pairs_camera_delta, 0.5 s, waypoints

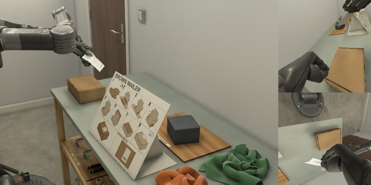R -270 -197 1661, 81 57 12, -46 50 73, 0, tips 15 44 124, 21 54 125, 5 49 125, -12 47 122, -27 49 109. L -310 -167 1929, 6 99 11, -94 2 33, 0, tips 14 -40 123, 22 -49 125, 4 -49 125, -13 -51 122, -28 -53 109. Base. Camera 1571, -1 -92 -39

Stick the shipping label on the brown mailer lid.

R: position x=-24 y=+27 z=+69 rotation rx=-5.2 ry=-20.4 rz=-6.2 thumb thumb_x=-2 thumb_y=+5 thumb_z=-2 index index_x=+0 index_y=-5 index_z=-2 middle middle_x=+0 middle_y=-3 middle_z=-1 ring ring_x=+0 ring_y=+0 ring_z=+0 little little_x=+0 little_y=+1 little_z=+0 | L: grip=+1 thumb thumb_x=+0 thumb_y=-2 thumb_z=-1 index index_x=+0 index_y=-2 index_z=+0 middle middle_x=+0 middle_y=+1 middle_z=-1 ring ring_x=+0 ring_y=+0 ring_z=+0 little little_x=+0 little_y=+0 little_z=+0 | base forward=+0 left=+0 turn_left=+0.0
